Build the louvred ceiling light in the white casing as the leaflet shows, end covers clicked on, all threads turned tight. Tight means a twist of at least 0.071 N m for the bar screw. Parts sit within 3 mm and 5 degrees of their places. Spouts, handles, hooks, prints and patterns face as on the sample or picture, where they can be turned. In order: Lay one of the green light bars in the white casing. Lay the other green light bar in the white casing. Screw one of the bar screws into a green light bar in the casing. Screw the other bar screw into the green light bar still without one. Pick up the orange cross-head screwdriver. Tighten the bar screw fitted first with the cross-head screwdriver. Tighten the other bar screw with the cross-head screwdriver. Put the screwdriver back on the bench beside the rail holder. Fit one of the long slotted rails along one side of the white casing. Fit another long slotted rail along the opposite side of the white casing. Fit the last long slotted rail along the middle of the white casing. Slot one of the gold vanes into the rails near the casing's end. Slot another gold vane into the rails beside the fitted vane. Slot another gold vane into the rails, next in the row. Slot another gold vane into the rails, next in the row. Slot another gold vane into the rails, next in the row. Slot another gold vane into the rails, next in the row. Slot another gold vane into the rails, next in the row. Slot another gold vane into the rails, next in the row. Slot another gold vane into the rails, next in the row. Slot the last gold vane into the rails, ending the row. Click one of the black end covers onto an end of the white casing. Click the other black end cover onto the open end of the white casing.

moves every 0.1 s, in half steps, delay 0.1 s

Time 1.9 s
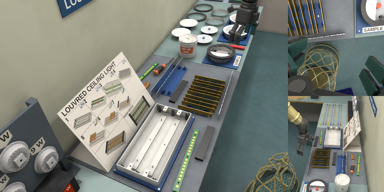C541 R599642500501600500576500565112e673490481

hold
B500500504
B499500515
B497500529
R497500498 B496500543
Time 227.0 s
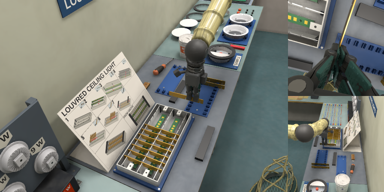C541 R535680441501600500545500589001e598577531

R431500422e429508428
R431500422e436510429
R435502427
R442506434
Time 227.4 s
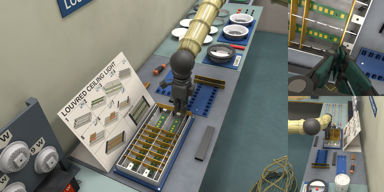C541 R518680422501600500545500589001e583580514

R461514457
R481520481
R493516496
hold
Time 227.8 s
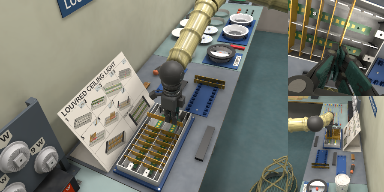C541 R513684416500600500545500589001e578582508

hold
hold
hold
R502500501
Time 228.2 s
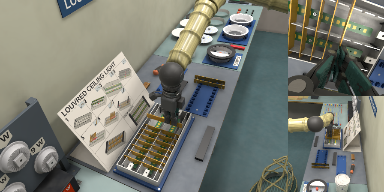C541 R513684416500600500545500589001e578582508

R502500504
hold
hold
hold
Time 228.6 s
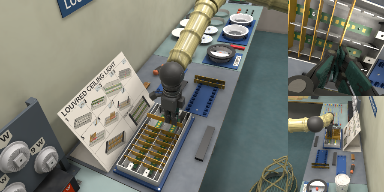C541 R513684416500600500545500589001e579582508

R500510500
R501522498
R500530500
R500530500
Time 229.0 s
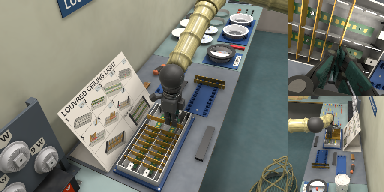C541 R513688416500600500545500589001e578584508

R501530498
R501530498
R500530500
R502532501
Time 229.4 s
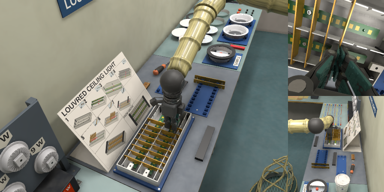C541 R513693416500600500545500589001e577588507

hold
R502518501
hold
hold
R501512503
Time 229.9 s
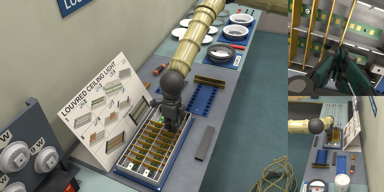C541 R513693416500600499545501589001e577588507

R501506503501500498510
R501504503501500498503
R500502500
hold
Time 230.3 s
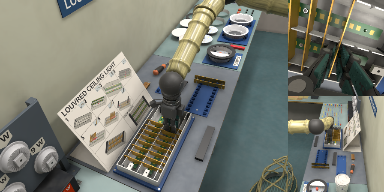C541 R513694416501600500545500589008e577588507

R501494498
R500484500
R502468504
R517452515
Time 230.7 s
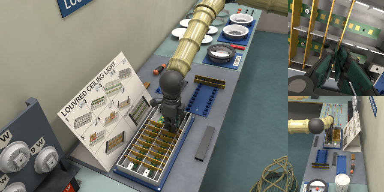C541 R513689417500600500545500589008e578586508

R531448533
R550466559
R566488576500500500500
R572500585
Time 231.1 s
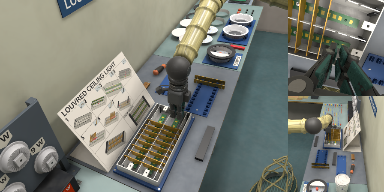C541 R525683430500600500545500589008e588580520

R574500586e575496580
R573502583e577500576
R572502585e585500576
R573500588
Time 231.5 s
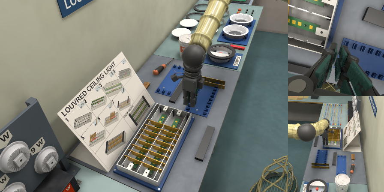C541 R541683449500600500545501589008e605579537

R574500586
R575500584
R572500585
R572500585e608512558
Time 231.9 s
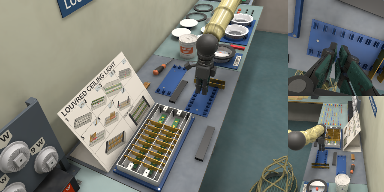C541 R555683466500600500545501589008e627579551

R572502585
R570502581
R564500575
R548500556
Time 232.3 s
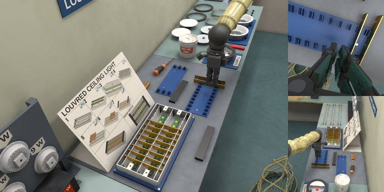C541 R572683485500600499545501589008e652582562

R530500535
R513500517
hold
hold
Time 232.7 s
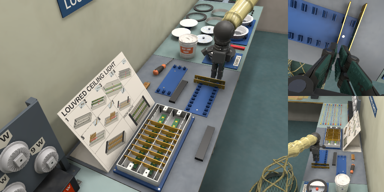C541 R574683488500600500545500589008e659583564

hold
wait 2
R498500496
hold
R498500496
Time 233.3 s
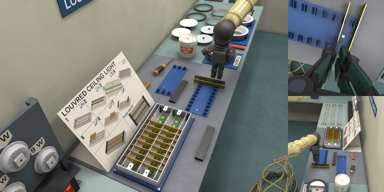C541 R574683488500600500545500589008e658583564

hold
hold
R500512500
R500528500
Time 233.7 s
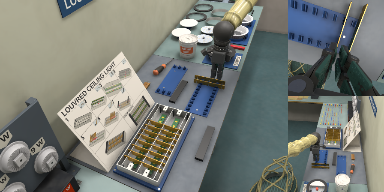C541 R574684488500600500545500589008e658583563

R500546500e491524504
R502554501499502502500
R502546501
R501530498
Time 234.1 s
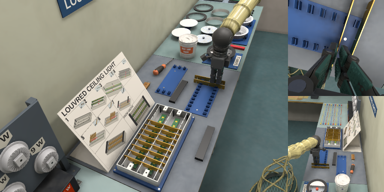C541 R574694488500600500546500589008e655588564

R501516498
hold
hold
R499498497500500500492
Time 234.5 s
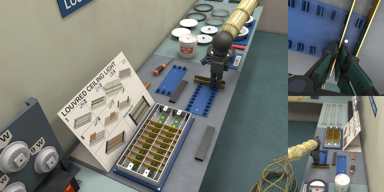C541 R574697488500600500546500589008e655589564

hold
hold
hold
R500498500
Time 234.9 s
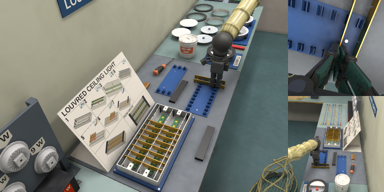C541 R574697488500600500545500589001e654589564

R498486499
R499470497
R501446498
R500430496
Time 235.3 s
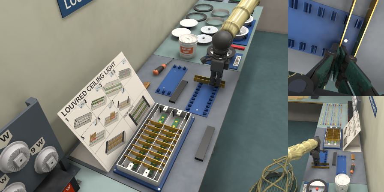C541 R574690488500600500546501589001e657586564

R481434477
R459454453e442474480
R440478434e407478468
R433492426e395484461
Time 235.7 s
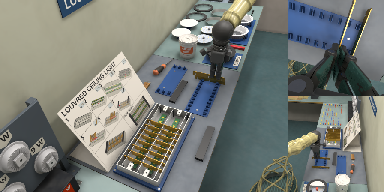C541 R566680479500600500546500589001e646580560

R433498423
R431498422
R431500422
R431500422
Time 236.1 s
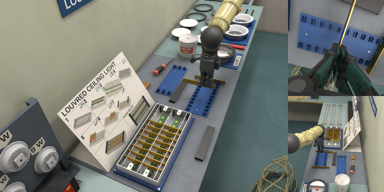C541 R551680462500600500546500589001e623577549

R430500419500498500500e406500439
R430498419e411504438
R431500422e419504438
R433498423e426504437
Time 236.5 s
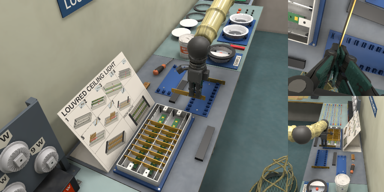C541 R538680447501600500545500589001e603577535

R433498423501500503500
R432500424
R432502427
R441506435
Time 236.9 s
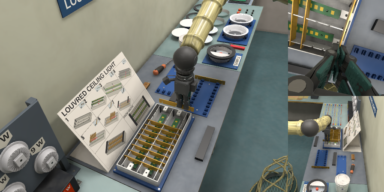C541 R521680428501600500545499589001e587578519

R463514458
R483520482
R496514495
R498504499
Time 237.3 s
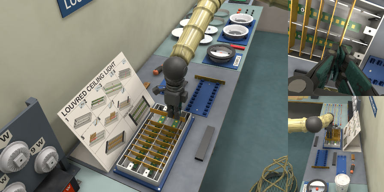C541 R516683422500600500545500589001e582580513

hold
R500500500
hold
R501500503
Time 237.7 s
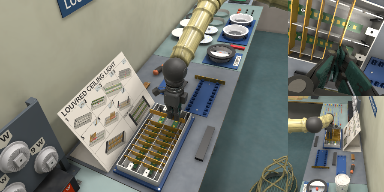C541 R516684422500600500545500589001e582580513

R502500504
hold
hold
R500500500
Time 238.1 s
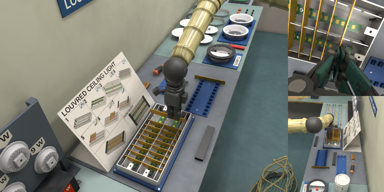C541 R516684422500600500545500589001e582580513

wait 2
R500512500
R500524500
R499530497
R500530500
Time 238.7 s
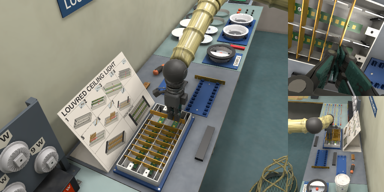C541 R516688422500600500545500589001e581583513

R500530500
R500528500
R502528501
R500524500
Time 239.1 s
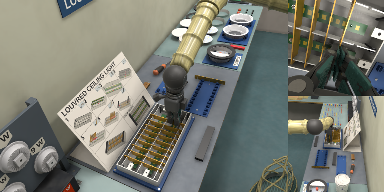C541 R516693422500600500545500589001e580586512

R502518501
hold
hold
R500512500
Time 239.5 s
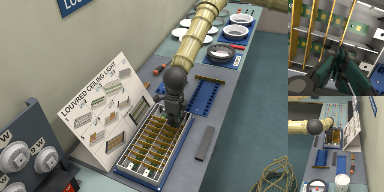C541 R516693422500600500545500589001e580586512

R500504500500500500510
R502504501500500500503
R502500501
R500484500
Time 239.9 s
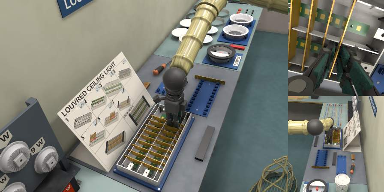C541 R516694423500600500545500589008e581586512

R502470501
R510454511
R524446526e531472533
R542460550e546480552
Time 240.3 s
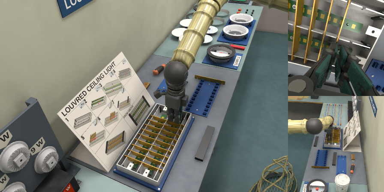C541 R518685425500600500545500589008e584581516

R558488569
R565500578
R564502580
R565500578
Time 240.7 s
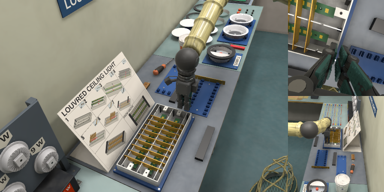C541 R533683444499600500545501589008e599578531

R566500579
R565500581
R565502581e588508564
R565500581501498498500
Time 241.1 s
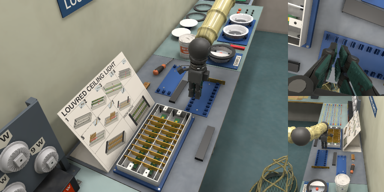C541 R546683459499600500545501589008e617578546

R566500579
R565500578
R563502577
R565500578
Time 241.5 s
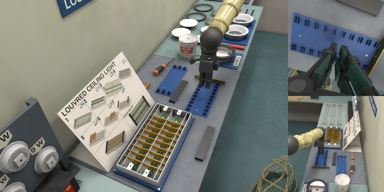C541 R560684477499600500544500590008e639580557

R565500578e608524541
R560500575e607526536
R555502567
R540500549
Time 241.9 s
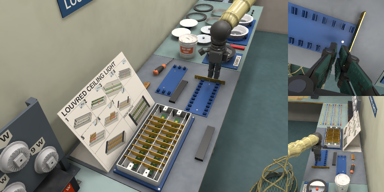C541 R575684495500600500544501590008e662585565

R526500530
R510498514
hold
R498500499
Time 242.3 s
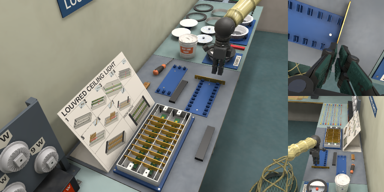C541 R577684497500600500544500590008e668586566

hold
hold
hold
R498500496
R497498493
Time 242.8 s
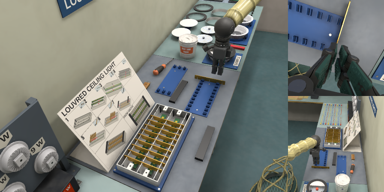C541 R577684497500600500544500590008e668585566

hold
hold
hold
R500514500
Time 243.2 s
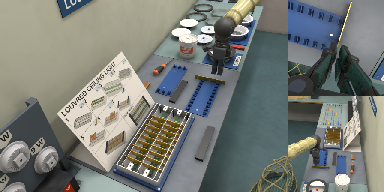C541 R577684497500600500544500590008e667585566

R500530500
R500546500
R502552501
R502546501
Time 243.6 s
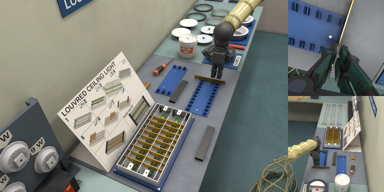C541 R577694497500600500544500590008e664588566

R500530500
R501516498
hold
R500500500500500500492
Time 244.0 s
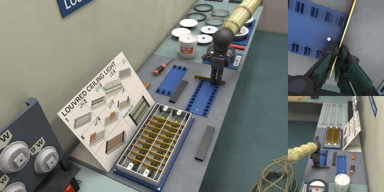C541 R577697497500600500544500590008e663589566

hold
hold
hold
R499498497
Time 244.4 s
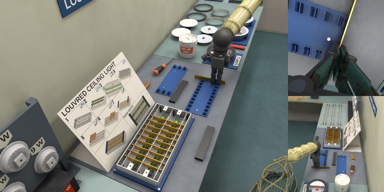C541 R577697497500600500544500590001e663589566

R499486497
R501468498
R500444500e524490503
R498428496
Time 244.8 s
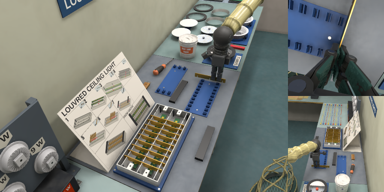C541 R577688497500600500544500590001e666588566

R481436474
R459456449
R440476430
R434492421
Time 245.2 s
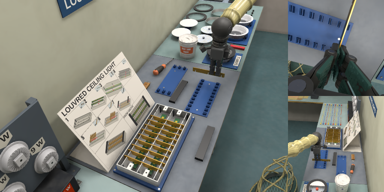C541 R567680485501600500544499590001e654581562

R432500420e389484462
R432500420e393490457
R433500418e400492457
R431498417
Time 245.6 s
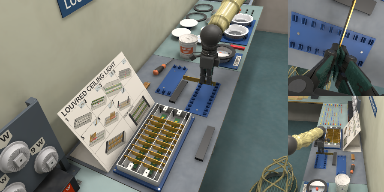C541 R554680470501600500544499590001e630577553

R431498417
R431500417
R430500419
R432498420
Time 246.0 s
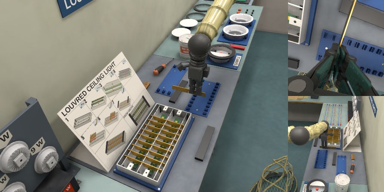C541 R537680450501600500544499590001e609576539

R432498420499502502500e425508439
R432500420
R434502424
R442506431
